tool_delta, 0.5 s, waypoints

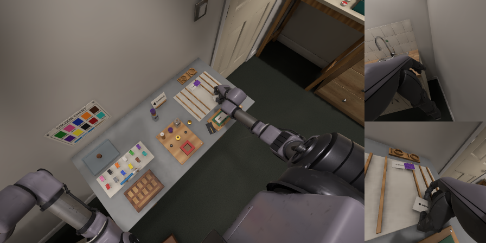R 216 877 498, -11 99 0, -10 -2 99, 18, tips 15 23 108, 23 68 110, 5 44 68, -11 41 61, -27 38 55. L -526 552 -87, -38 91 18, 61 10 79, 96, tips 15 12 123, 26 -105 124, 5 -106 125, -16 -106 122, -40 -102 103. Base. Camera 887, 0 93 36, 100 0 0

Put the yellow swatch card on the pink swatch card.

R506463460502500484485t502511497i499489496m500501496r500501497l500502496 L500500500 B500500500
